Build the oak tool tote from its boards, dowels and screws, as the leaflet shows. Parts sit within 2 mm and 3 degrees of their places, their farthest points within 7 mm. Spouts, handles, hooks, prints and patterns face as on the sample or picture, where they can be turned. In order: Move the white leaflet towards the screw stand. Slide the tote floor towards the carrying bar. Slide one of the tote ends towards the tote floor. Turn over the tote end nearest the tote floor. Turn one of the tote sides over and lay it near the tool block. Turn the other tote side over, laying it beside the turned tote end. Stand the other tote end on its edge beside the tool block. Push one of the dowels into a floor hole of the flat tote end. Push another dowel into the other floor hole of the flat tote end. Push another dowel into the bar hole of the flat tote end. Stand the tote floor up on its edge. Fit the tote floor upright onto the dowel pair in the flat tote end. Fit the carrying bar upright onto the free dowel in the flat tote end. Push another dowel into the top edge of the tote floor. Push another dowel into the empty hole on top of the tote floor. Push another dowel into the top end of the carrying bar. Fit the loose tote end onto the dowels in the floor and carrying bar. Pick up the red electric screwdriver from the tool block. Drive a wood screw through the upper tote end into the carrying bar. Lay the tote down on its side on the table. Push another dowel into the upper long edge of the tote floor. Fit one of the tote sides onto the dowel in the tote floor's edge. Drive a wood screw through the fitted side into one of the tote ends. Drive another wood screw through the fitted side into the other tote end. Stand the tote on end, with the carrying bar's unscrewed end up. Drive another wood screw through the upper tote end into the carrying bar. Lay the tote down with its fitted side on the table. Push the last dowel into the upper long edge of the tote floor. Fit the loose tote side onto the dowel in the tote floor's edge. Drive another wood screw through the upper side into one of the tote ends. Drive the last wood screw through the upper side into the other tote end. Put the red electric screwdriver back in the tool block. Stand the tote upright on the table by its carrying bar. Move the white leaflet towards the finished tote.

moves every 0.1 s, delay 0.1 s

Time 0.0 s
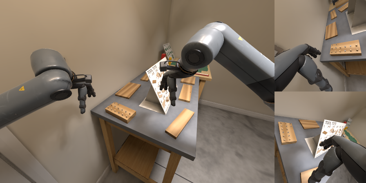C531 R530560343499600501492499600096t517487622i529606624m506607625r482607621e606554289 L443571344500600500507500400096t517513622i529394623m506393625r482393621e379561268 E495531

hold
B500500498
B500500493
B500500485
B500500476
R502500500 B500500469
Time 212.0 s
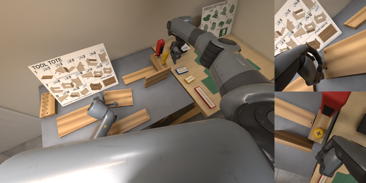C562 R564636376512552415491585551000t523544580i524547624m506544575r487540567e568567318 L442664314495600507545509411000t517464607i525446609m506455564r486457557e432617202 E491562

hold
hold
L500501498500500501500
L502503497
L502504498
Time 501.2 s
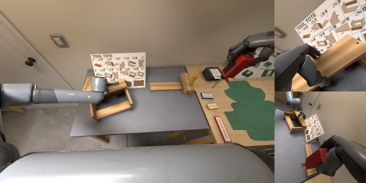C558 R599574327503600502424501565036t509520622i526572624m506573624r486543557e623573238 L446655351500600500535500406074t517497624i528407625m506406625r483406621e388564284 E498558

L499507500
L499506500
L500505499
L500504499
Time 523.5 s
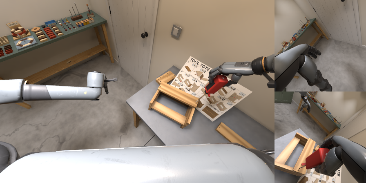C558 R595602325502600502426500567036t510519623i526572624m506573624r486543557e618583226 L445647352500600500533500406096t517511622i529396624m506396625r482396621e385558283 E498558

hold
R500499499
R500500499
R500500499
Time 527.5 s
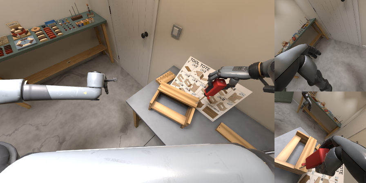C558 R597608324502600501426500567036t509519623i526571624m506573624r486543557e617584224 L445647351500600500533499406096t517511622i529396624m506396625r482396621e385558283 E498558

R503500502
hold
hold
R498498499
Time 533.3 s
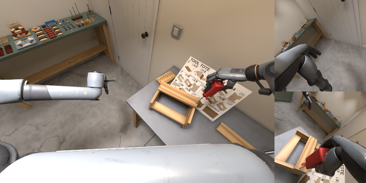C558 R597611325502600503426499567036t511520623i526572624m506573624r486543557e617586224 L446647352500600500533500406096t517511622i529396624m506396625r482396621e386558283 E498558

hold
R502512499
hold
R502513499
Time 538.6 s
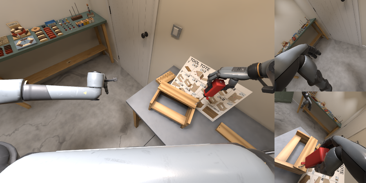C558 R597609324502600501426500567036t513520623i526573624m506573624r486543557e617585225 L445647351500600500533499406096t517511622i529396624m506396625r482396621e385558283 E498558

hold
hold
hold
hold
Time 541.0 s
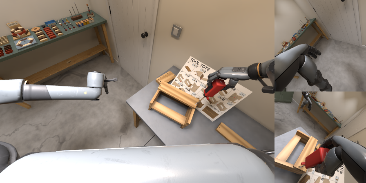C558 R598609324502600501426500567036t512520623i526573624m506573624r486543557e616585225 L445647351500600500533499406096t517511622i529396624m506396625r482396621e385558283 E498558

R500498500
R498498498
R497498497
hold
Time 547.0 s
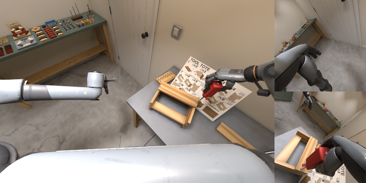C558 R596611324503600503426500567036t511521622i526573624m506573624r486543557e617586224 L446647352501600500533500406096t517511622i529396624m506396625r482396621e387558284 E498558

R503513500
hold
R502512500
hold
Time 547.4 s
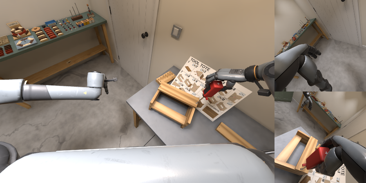C558 R596611324503600503426500567036t511521622i526573624m506573624r486543557e616586224 L446647352500600500533500406096t517511622i529396624m506396625r482396621e386558283 E498558

hold
hold
hold
hold
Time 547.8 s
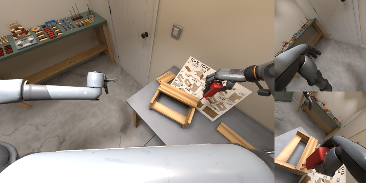C558 R596611324503600503426500567036t511521622i526573624m506573624r486543557e616586224 L446647352500600500533500406096t517511622i529396624m506396625r482396621e386558283 E498558

hold
R503509501498500502500
R504505501497500502500
R505501501
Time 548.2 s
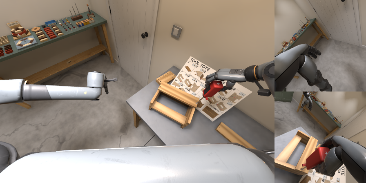C558 R596610324502600502426500567036t511521622i526573624m506573624r486543557e616586224 L446647352500600500533500406096t517511622i529396624m506396625r482396621e386558283 E498558

R504498501498500502500
hold
hold
hold
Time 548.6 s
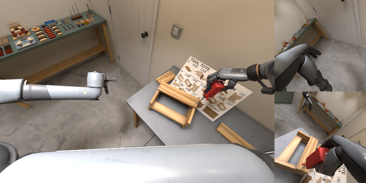C558 R596610323500600500426500567036t511521622i526573625m506573624r486543557e616585223 L445647351500600499533499406096t517511622i529396624m506396625r482396621e385558282 E498558

hold
hold
R500499500
hold
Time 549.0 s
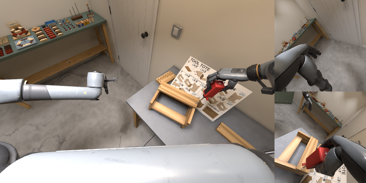C558 R597610323500600500426500567036t511521622i526573625m506573624r486543557e616585224 L445647351500600500533499406096t517511622i529396624m506396625r482396621e385558283 E498558

hold
hold
R501496501501500499500
R502495503
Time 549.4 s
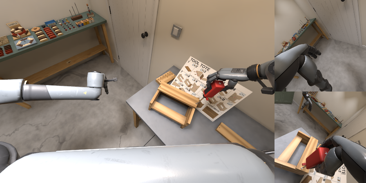C558 R597610323500600500426500567036t511521622i526573625m506573624r486543557e616585224 L445647351500600500533499406096t517511622i529396624m506396625r482396621e385558282 E498558

R503496504501501499500
R503499503
R502499501
hold
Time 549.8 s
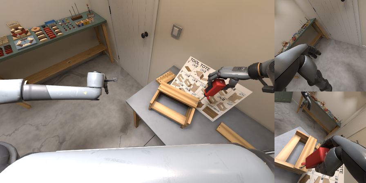C558 R598609325501600501426500567036t511520622i526573625m506573624r486543557e616585225 L445647351500600499533499406096t517511622i529396624m506396625r482396621e385558282 E498558

R499498498
R497499497
hold
hold
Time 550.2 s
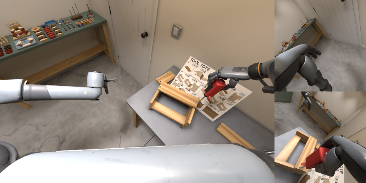C558 R597609324501600501426500567036t511520622i526573625m506573624r486543557e616585224 L445647351500600499533499406096t517511622i529396624m506396625r482396621e385558282 E498558

hold
hold
hold
hold
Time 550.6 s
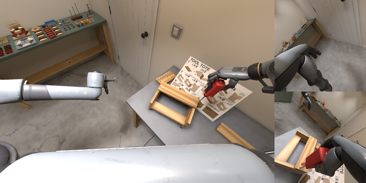C558 R597609324501600501426500567036t511520622i526573625m506573624r486543557e616585224 L445647351500600499533499406096t517511622i529396624m506396625r482396621e385558282 E498558

hold
hold
R501499501500499500500
R502499502
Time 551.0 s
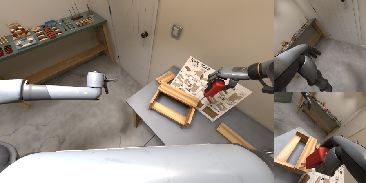C558 R597609324501600501426500567036t511520622i526573625m506573624r486543557e616585224 L445647351500600500533499406096t517511622i529396624m506396625r482396621e385558282 E498558

R502499502
hold
R498499499
R497499497
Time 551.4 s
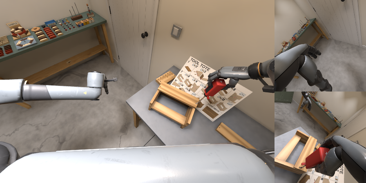C558 R598609325501600501426500567036t511520622i526573625m506573624r486543557e617585225 L445647351500600499533499406096t517511622i529396624m506396625r482396621e385558282 E498558

hold
R499499499
Rt508542484m500479492
hold
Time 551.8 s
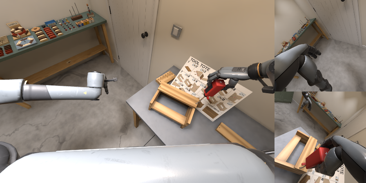C558 R597609324501600501426500567036t511520622i526573625m506573624r486543557e616585224 L445647351500600500533499406096t517511622i529396624m506396625r482396621e385558283 E498558

hold
hold
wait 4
R501499501
R503499502
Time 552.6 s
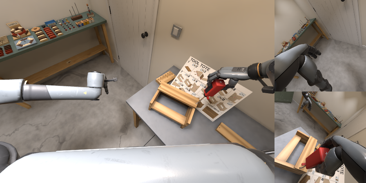C558 R597609324501600501426500567036t511521622i526573625m506573624r486543557e616585224 L445647351500600499533499406096t517511622i529396624m506396625r482396621e385558282 E498558

hold
hold
R498499498
R497499497
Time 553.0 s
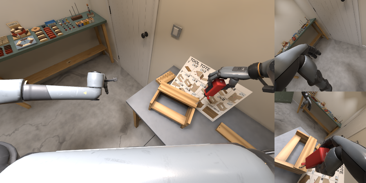C558 R598609325501600501426500567036t511521622i526573625m506573624r486543557e617585225 L445647351500600499533499406096t517511622i529396624m506396625r482396621e385558282 E498558

hold
R499499499
hold
hold
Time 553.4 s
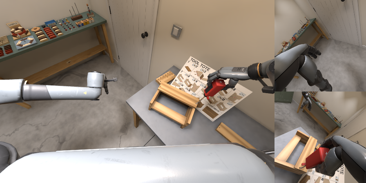C558 R597609324501600501426500567036t511521622i526573625m506573624r486543557e616585224 L445647351500600500533499406096t517511622i529396624m506396625r482396621e385558283 E498558

hold
hold
hold
hold
hold
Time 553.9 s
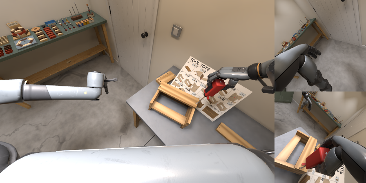C558 R597609324501600501426500567036t510521622i526573625m506573624r486543557e616585224 L445647351500600500533499406096t517511622i529396624m506396625r482396621e385558282 E498558

R499502499
R499506498
R499510498
R499512498
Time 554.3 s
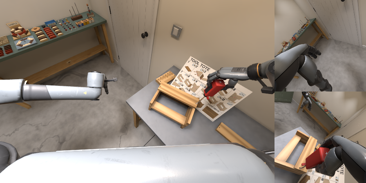C558 R597609324502600502426500567036t510521622i526573625m506573624r486543557e616585224 L445647352500600500533499406096t517511622i529396624m506396625r482396621e386558283 E498558

R500513499
R502512500
R502512500t510542484
hold
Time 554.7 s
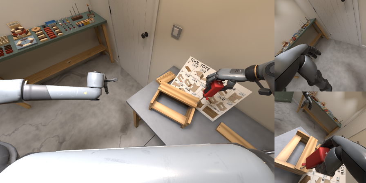C558 R597611324502600502426500567036t510521622i526573625m506573624r486543557e616586224 L446647352500600500533500406096t517511622i529396624m506396625r482396621e386558283 E498558

R502511500
hold
hold
hold
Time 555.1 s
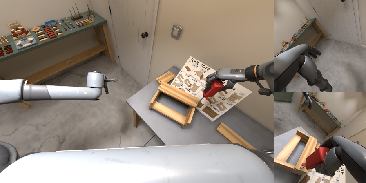C558 R597611325502600502426500567036t511521622i526573625m506573624r486543557e617586224 L446647352500600500533500406096t517511622i529396624m506396625r482396621e386558283 E498558

R502512500
hold
hold
hold
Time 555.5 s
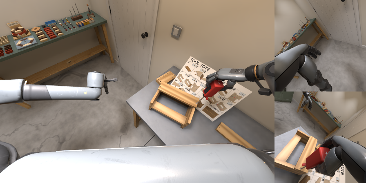C558 R597611325502600502425500567036t510521622i526573624m506573624r486543556e617586225 L446647352500600500533500406096t517511622i529396624m506396625r482396621e386558283 E498558

hold
R502513500
hold
hold
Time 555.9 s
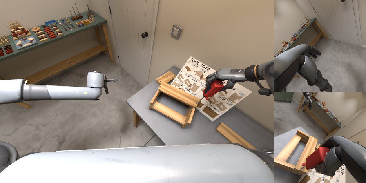C558 R597611325502600503425500566036t510521622i526573624m506573624r486543556e617586225 L446647352500600500533500406096t517511622i529396624m506396625r482396621e386558283 E498558

R503514500
hold
hold
hold
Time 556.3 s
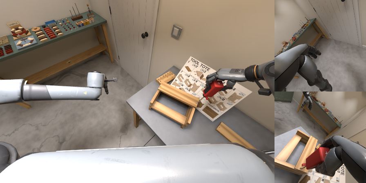C558 R597611325502600503425500566036t510521622i526573624m506573624r486543556e617586225 L446647352501600500533500406096t517511622i529396624m506396625r482396621e386558284 E498558

R503515500
hold
hold
hold
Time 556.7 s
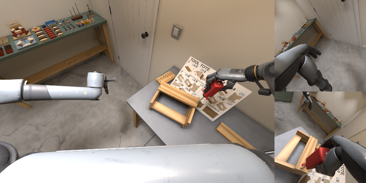C558 R597611325502600503425500566036t510521622i526572624m506573624r486543556e617586225 L446647352501600500533500406096t517511622i529396624m506396625r482396621e386558284 E498558

hold
R503516501
hold
R503516500
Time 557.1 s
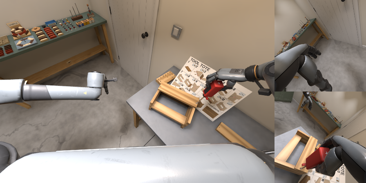C558 R597611325502600503425500566036t510521622i526572624m506573624r486543556e617586225 L446647352501600500533500406096t517511622i529396624m506396625r482396621e386558284 E498558

hold
R503517500
hold
hold
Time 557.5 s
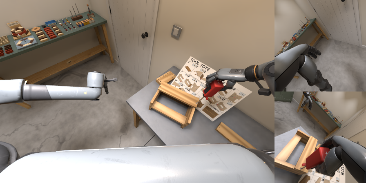C558 R597611325502600503425500566036t510521622i526572624m506573624r486543556e617586225 L446647352501600500533500406096t517511622i529396624m506396625r482396621e386558284 E498558

hold
hold
hold
hold
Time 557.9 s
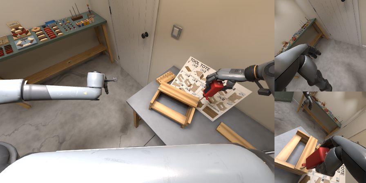C558 R597611325503600503425500566036t510521622i526572624m506573624r486543556e617586225 L446647352501600500533500406096t517511622i529396624m506396625r482396621e387558284 E498558

hold
hold
hold
R503516500
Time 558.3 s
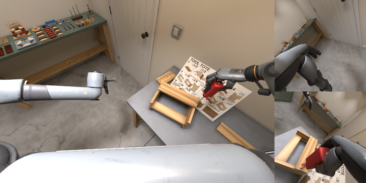C558 R597611325503600503425500566036t510521622i526572624m506573624r486543556e617586225 L446647352501600500533500406096t517511622i529396624m506396625r482396621e387558284 E498558

R503515500
R503514501
R503513501
hold
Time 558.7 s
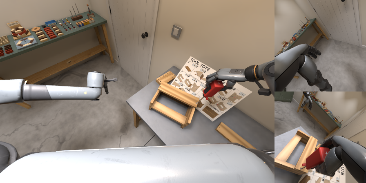C558 R597611325502600503425500566036t510521622i526572624m506573624r486543556e617586225 L446647352501600500533500406096t517511622i529396624m506396625r482396621e386558284 E498558

R503513500499500501500
hold
hold
R503512500
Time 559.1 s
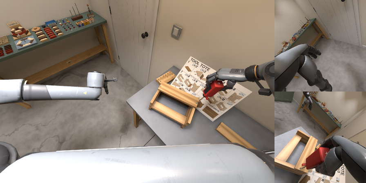C558 R597611325502600503425500566036t510521622i526572624m506573624r486543556e617586224 L446647352500600500533500406096t517511622i529396624m506396625r482396621e386558283 E498558

hold
hold
R502513501
hold
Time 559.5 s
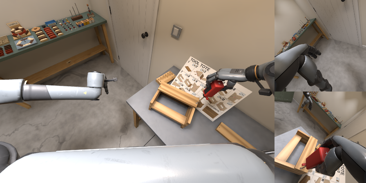C558 R597611324502600503425500566036t510521622i526572624m506573624r486543556e616586224 L446647352500600500533500406096t517511622i529396624m506396625r482396621e386558283 E498558

R502513500
hold
hold
hold
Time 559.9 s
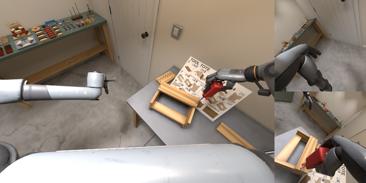C558 R597612324502600503425500566036t510521622i526573624m506573624r486543557e616586224 L446647352500600500533500406096t517511622i529396624m506396625r482396621e386558283 E498558

hold
hold
R502511500
R502512500
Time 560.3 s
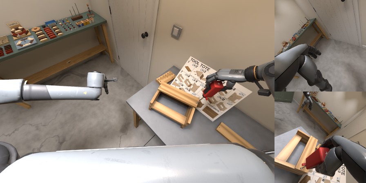C558 R597612324502600503425500566036t510521622i526572624m506573624r486543557e616586224 L446647352500600500533500406096t517511622i529396624m506396625r482396621e386558283 E498558

hold
R502512500
hold
hold
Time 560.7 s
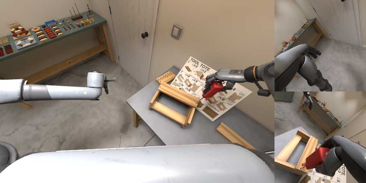C558 R597612324502600503425500566036t510521622i526572624m506573624r486543556e616586224 L446647352500600500533500406096t517511622i529396624m506396625r482396621e386558283 E498558

R502512500
R502512500
hold
hold
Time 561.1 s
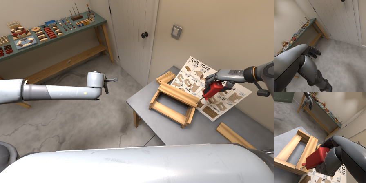C558 R597613324502600503425500566036t510521622i526572624m506573624r486543556e616586224 L446647352500600500533500406096t517511622i529396624m506396625r482396621e386558283 E498558

R503512501
hold
R502512500
hold
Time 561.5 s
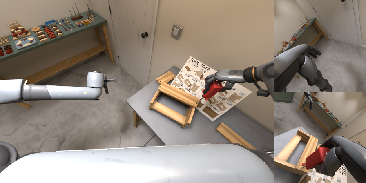C558 R597613324502600502425500566036t510521622i526572624m506573624r486543556e616586224 L446647352500600500533500406096t517511622i529396624m506396625r482396621e386558283 E498558

hold
hold
hold
R502512500
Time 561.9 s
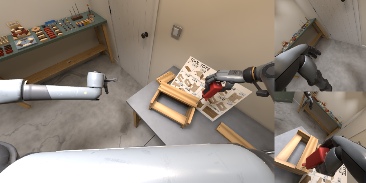C558 R597613324502600502425500566036t510521622i526572624m506573624r486543556e616586224 L446647352500600500533500406096t517511622i529396624m506396625r482396621e386558283 E498558

hold
hold
R503512501
hold
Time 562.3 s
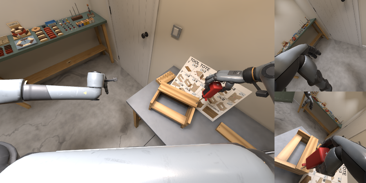C558 R597614324502600502425500566036t510521622i526572624m506573624r486543556e616587224 L446647352500600500533500406096t517511622i529396624m506396625r482396621e386558283 E498558

hold
hold
R502512500
hold
